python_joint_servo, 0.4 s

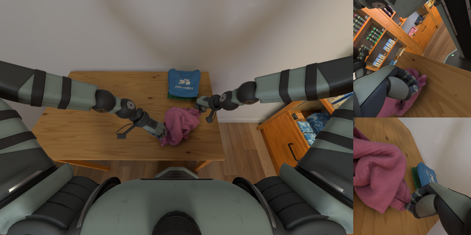R joints 136 31 28 127 15 13 -48, 450 -120 54, 1 0 -100, 79 61 0, 0, tips 13 36 102, 17 48 105, 4 44 103, -11 43 103. L joints 136 33 27 134 5 -18 -102, 313 85 52, 0 -1 -100, 22 97 -1, 0, tips 13 -38 102, 18 -49 105, 3 -48 104, -10 -46 102. Torso joints 648. Base. Head 0 60. Camera 120 0 564, 50 0 -87, 0 -100 0
right.servo_j([2.369, 0.545, 0.487, 2.225, 0.262, 0.235, -0.833])
right.gripper.move(0.000)
right.move_thumb(0.013, 0.036, 0.102)
right.move_index(0.017, 0.048, 0.105)
right.move_middle(0.004, 0.044, 0.103)
right.move_ring(-0.011, 0.043, 0.103)
left.servo_j([2.370, 0.572, 0.479, 2.344, 0.093, -0.307, -1.773])
left.gripper.move(0.000)
left.move_thumb(0.013, -0.038, 0.102)
left.move_index(0.018, -0.049, 0.105)
left.move_middle(0.003, -0.048, 0.104)
left.move_ring(-0.010, -0.046, 0.102)
torso.move(0.648)
base.move(0.000, 0.000, 0.000)
head.move(0.001, 1.049)

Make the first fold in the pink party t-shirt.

right.servo_j([2.375, 0.547, 0.486, 2.223, 0.264, 0.226, -0.833])
right.move_thumb(0.015, 0.050, 0.096)
right.move_index(0.017, 0.037, 0.101)
right.move_middle(0.004, 0.043, 0.103)
left.servo_j([2.378, 0.573, 0.479, 2.345, 0.095, -0.314, -1.769])
left.move_thumb(0.015, -0.049, 0.097)
left.move_index(0.017, -0.039, 0.101)
left.move_middle(0.003, -0.045, 0.103)
left.move_ring(-0.010, -0.045, 0.102)
